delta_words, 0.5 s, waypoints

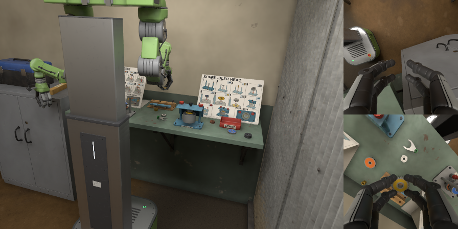R -33 436 1563, 1 100 -1, -90 1 -43, 14, tips 19 -15 146, 18 15 145, -18 14 146, -18 -16 145. L -806 556 1461, 0 100 0, -80 0 59, 24, tips 19 20 146, 18 -20 147, -18 -20 147, -18 19 147. Base. Camera 626, 2 37 93, 100 -4 0

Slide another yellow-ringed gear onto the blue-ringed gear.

R left 195 down 14 near 4 ccw 12 tipleft 1 close 14t499510496i501485494m501484493r501517493 L right 0 tipaway 0 close 1t499500500i500500500m500500500r500500500
